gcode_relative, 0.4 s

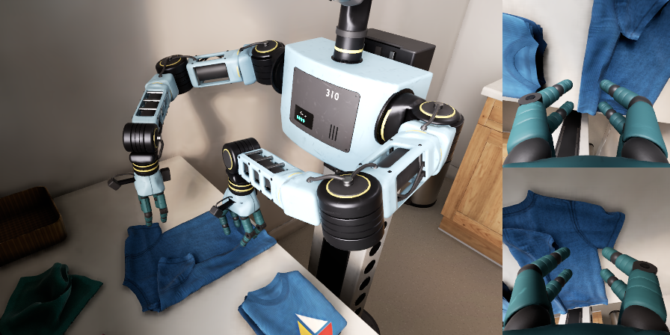R 465 -210 111, 0 0 -100, -23 -97 0, 44, tips 19 -30 131, 19 30 131, -19 30 131, -19 -30 131. L 325 -20 111, 0 0 -100, 17 -99 0, 37, tips 19 27 131, 19 -27 131, -19 -27 131, -19 27 131. Base. Camera 728 520 759, -51 -65 -56, -79 61 3

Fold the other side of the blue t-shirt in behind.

T1 G91 G1 X0.0 Y0.0 Z0.0 A0.0 B0.0 C0.0 S43.9
T2 G91 G1 X0.0 Y0.0 Z0.0 A0.0 B0.0 C0.0 S37.9
M100 (base) 0.2 6.9 -5.9
